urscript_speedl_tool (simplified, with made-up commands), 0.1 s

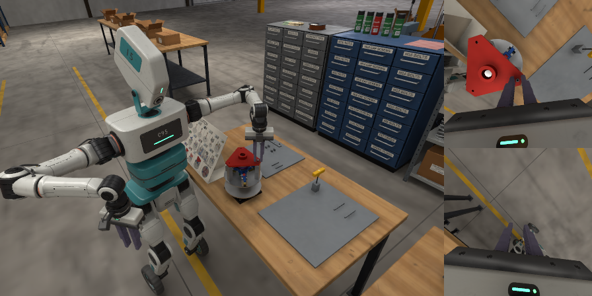R -343 761 563, 0 100 0, -96 0 27, 30. L 141 764 1034, 0 100 -1, 100 0 -9, 19. Base. Camera 1789, -3 56 83, 100 5 0

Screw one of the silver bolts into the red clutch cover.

right: speedl(in_tool([0.000, 0.000, 0.000, 0.00, 0.00, 0.00]), a=5)
right: rq_move(195)
left: speedl(in_tool([0.000, 0.000, 0.000, 0.00, 0.00, 0.00]), a=5)
left: rq_move(255)
set_base([0.000, 0.000, 0.00])
